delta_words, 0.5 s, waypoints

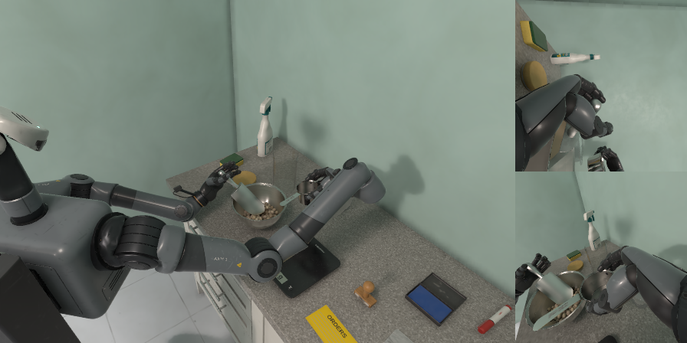R 171 682 809, -72 67 16, 18 -4 98, 67, tips 17 4 124, 27 84 125, 6 91 125, -16 83 121. L -98 686 910, 80 -60 -9, -18 -9 -98, 42, tips 17 -17 124, 26 -76 124, 6 -76 125, -15 -76 121. Camera 874, 0 61 80, 100 0 0

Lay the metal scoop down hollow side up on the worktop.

R right 0 close 15t501520499i503493500m498487498r497498500 L left 15 down 15 away 5 tipnear 15 ccw 13 tipright 9t499501499i500500500m500500500r500500499
